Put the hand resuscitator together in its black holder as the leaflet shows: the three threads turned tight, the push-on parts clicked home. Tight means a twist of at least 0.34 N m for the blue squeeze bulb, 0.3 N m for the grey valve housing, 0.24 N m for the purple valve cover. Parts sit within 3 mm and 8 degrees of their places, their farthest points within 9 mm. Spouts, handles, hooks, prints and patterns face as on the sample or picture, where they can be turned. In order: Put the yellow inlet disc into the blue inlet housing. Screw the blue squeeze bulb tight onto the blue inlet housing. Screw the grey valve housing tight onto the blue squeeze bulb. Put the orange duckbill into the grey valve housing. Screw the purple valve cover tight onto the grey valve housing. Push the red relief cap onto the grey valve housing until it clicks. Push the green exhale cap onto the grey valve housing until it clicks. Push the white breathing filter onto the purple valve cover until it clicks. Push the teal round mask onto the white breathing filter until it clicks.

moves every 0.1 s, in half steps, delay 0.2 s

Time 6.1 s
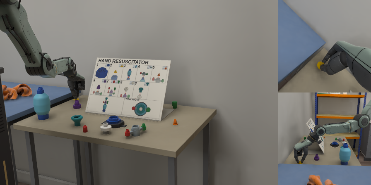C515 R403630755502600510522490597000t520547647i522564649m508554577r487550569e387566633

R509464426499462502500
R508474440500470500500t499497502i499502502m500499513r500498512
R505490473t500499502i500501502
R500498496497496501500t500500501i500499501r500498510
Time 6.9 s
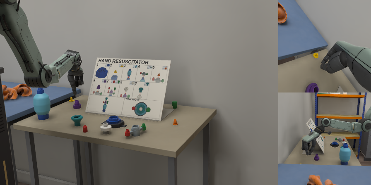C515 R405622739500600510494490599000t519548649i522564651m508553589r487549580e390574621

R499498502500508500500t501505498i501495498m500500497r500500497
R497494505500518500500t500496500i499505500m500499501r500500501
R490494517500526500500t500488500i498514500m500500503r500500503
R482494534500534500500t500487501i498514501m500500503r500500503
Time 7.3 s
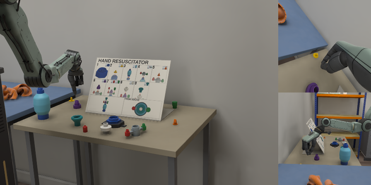C515 R404621739500600509500491600000t519547648i522564650m508553586r487549577e389574621

R475496546500536500500
R471498553501536498500
R471502553501536498500t500499500i500501500
R474504548500536500500
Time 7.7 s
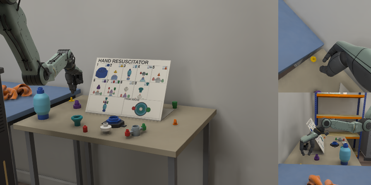C515 R400621749502600509526491596010t519535649i521577651m508553589r487549580e384570628

R481508533501530498500
R490514517501524498500
R496512507500514500500
hold
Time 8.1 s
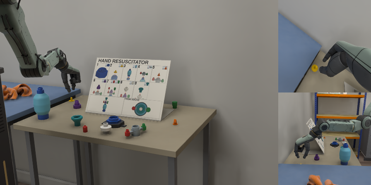C515 R396623756505600508548491587010t519535649i521577650m508553589r487549580e380564637

hold
hold
R500514500
R498530499501500498500
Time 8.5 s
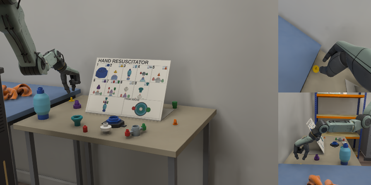C515 R395623756505600508550491586010t519535649i521577650m508553589r487549580e379563638

R498540499
R500542500
R501534498
R501526498
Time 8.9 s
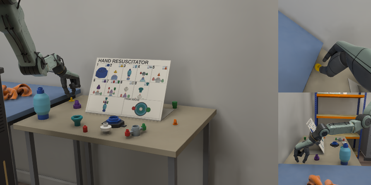C515 R395631756505600508550490586010t519535649i521577650m508553589r487549580e379563638

hold
R500502500
hold
R500500500t500502500i500497500
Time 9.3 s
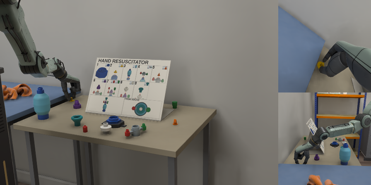C515 R395635756505599509550490586010t519535649i521577650m508553589r487549580e379562639

Rt500505500i501494500
Ri501494500
Rt500505500i501494500
Rt500504500i501494500
Rt500504500i501494500
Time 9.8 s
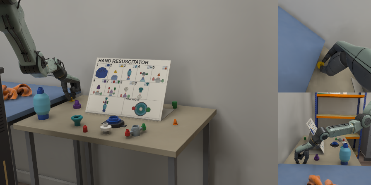C515 R395635756505599509550490586003t520540649i522571651m508553589r487549580e379562639

Rt500501500i500497499
Rt500505498i500494497m500500499r500500499
Rt501509497i501491496m500500496r500500496
Rt501511497i502490497
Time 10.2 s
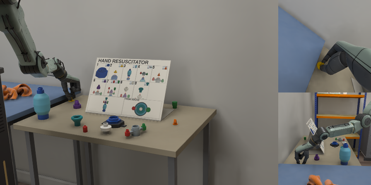C515 R395634756505599509550490586000t519541649i522568651m508553589r487549580e379562639

Rt501510497m500500496r500500496
Rm500500496r500500497
Rm500500496r500500497
Rm500500496r500501497
